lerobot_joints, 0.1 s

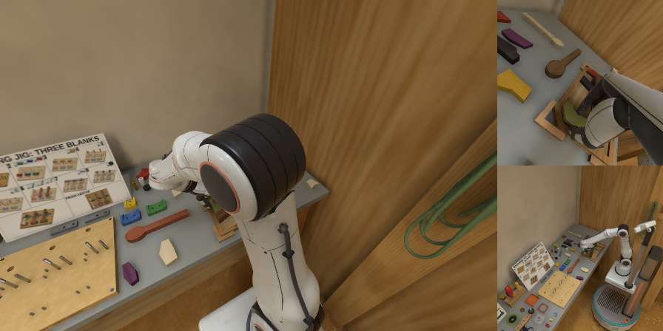R joints -17 11 120 -63 76 103, 521 -1 30, 0 -2 -100, 12 -99 2, 15, tips 21 41 177, 22 91 178, 10 63 94, -14 59 83, -31 58 76. Torso joints 469. Base. Camera 15 116 672, 66 -36 -66, -48 -88 0
{"j1.pos": -17.4, "j2.pos": 11.0, "j3.pos": 119.7, "j4.pos": -63.5, "j5.pos": 76.1, "j6.pos": 103.1, "grip.pos": 11, "thumb_x.pos": 20.9, "thumb_y.pos": 40.7, "thumb_z.pos": 176.6, "index_x.pos": 21.7, "index_y.pos": 90.9, "index_z.pos": 178.0, "middle_x.pos": 9.5, "middle_y.pos": 62.7, "middle_z.pos": 93.7, "ring_x.pos": -14.5, "ring_y.pos": 59.4, "ring_z.pos": 83.5, "little_x.pos": -30.6, "little_y.pos": 57.5, "little_z.pos": 75.6, "t1.pos": 469.0, "forward.pos": 0.0, "left.pos": 0.0, "turn_left.pos": 0.0}

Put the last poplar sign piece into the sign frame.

{"j1.pos": -17.2, "j2.pos": 10.6, "j3.pos": 120.0, "j4.pos": -63.1, "j5.pos": 75.8, "j6.pos": 102.9, "grip.pos": 0, "thumb_x.pos": 21.7, "thumb_y.pos": 45.7, "thumb_z.pos": 175.6, "index_x.pos": 22.5, "index_y.pos": 85.7, "index_z.pos": 177.0, "middle_x.pos": 9.4, "middle_y.pos": 62.9, "middle_z.pos": 94.1, "ring_x.pos": -14.6, "ring_y.pos": 59.5, "ring_z.pos": 83.4, "little_x.pos": -29.9, "little_y.pos": 57.8, "little_z.pos": 75.6, "t1.pos": 469.0, "forward.pos": 0.0, "left.pos": -0.1, "turn_left.pos": 0.0}
